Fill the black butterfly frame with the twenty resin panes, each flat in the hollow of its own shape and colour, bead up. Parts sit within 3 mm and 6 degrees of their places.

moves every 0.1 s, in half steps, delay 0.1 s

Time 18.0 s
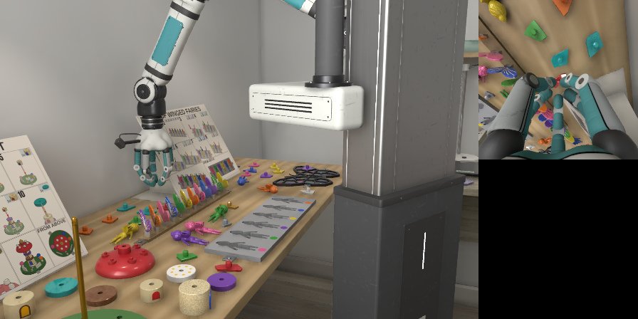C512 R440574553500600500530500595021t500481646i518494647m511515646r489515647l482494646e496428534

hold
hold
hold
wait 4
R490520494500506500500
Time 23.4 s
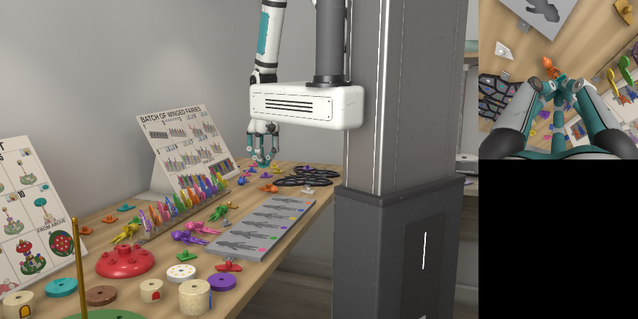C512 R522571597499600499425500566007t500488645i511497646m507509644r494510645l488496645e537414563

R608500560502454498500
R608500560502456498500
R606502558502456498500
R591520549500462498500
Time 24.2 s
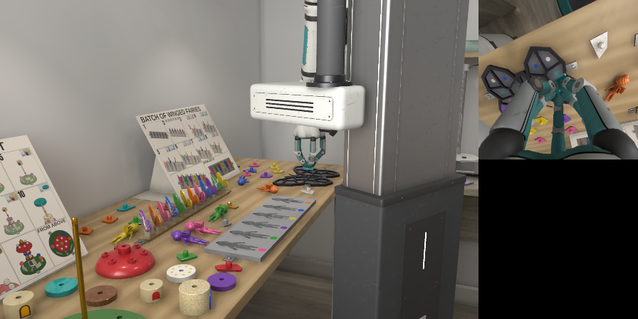C512 R559581617499600499402499517007t500488645i511497646m507509644r494510645l488496645e561422578

R502544502
R500528498
R502516498
R502506498
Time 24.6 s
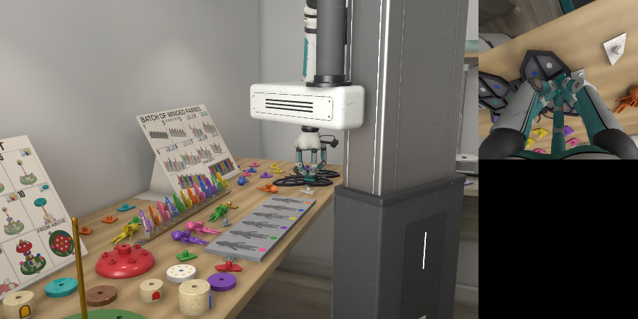C512 R560589617500600500401500517007t500488645i511497646m507509644r494510645l488496645e562430584

hold
Rt500515490r511480484l521505485
R500498500
hold
hold
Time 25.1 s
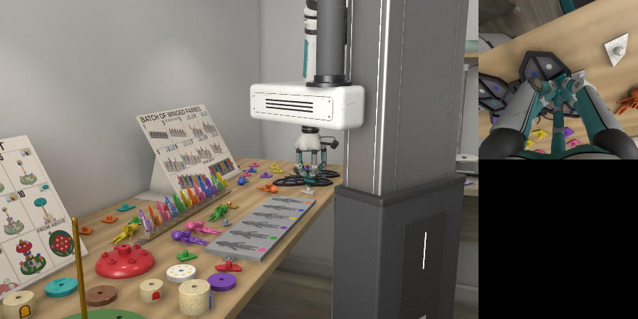C512 R560590617500600500401500517007t500488645i511497646m507509644r494510645l489496645e562431584

R500498498
hold
R500498498
Rm491488491
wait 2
R500502498500504500500
R502504498500510500500t500511493i483505488m493490493r509485489l516504490
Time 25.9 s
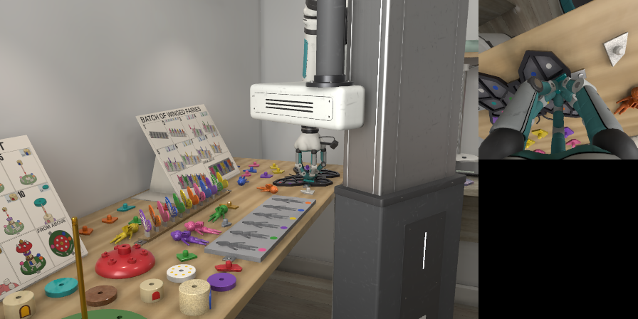C512 R560590617500600500402500517007t500488645i511497646m507509645r493510645l489496645e561431584

R502506498t500504498i494502497m498497498r503495497l506502497
R502508498t500499500i501500500m500501500r500501500l499500500
hold
Rm500500499r500500499
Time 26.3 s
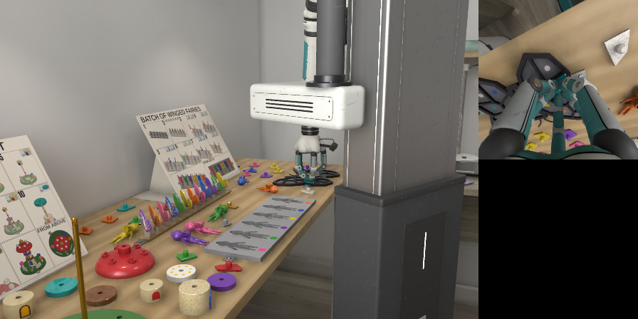C512 R560592617500600500402500521010t500487646i512496646m508511645r493511646l487496646e561432585

Rt500500499i500500499m500500499r500500499l500500499
Rt500498499i502499499m501501499r499501499l499499499
Rm501502500
Rr499501500l498499500
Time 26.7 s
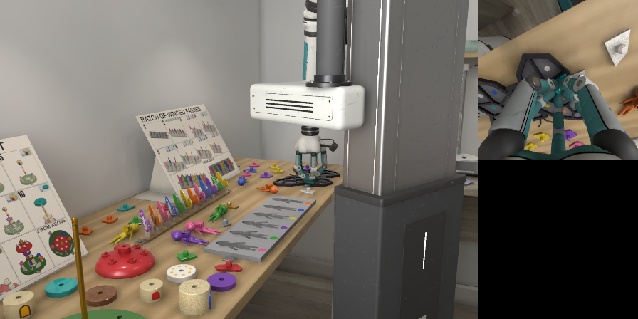C512 R560592617500600500402500521013t500485645i513496645m508511644r492512645l486495645e561432585

R500488498t500498501i503499501m501502501r498502501
R500466498t500498501i503499501m502502501r498502501l498499501
R493458489500508500500t500497501i503499501m502502501r498502501l498499501
R478474466500522500500t500498501m502502501
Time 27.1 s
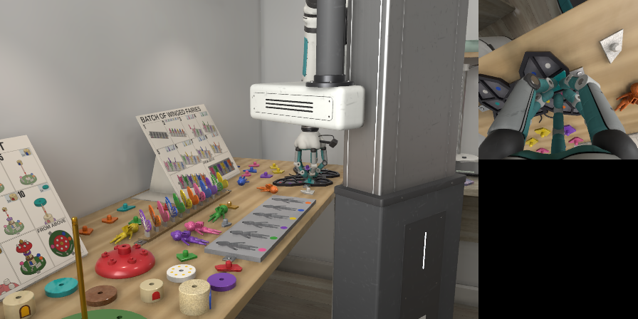C512 R559587617500600500402500522017t500483646i516495646m510514645r490514646l484495645e561429583

R458490440500534500500m501501501l498500501
R441496421500546500500m501501501
R434498408500556500500r499501500
R433500404500558500500
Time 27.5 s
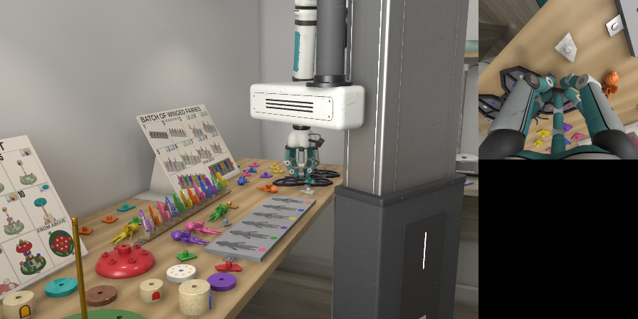C512 R549585603500600500413500550021t500481647i518494646m511515646r490515646l482494646e555424579

R436500406500558500500
R436498406500558502500
R439498411500554502500
R448500424500546500500
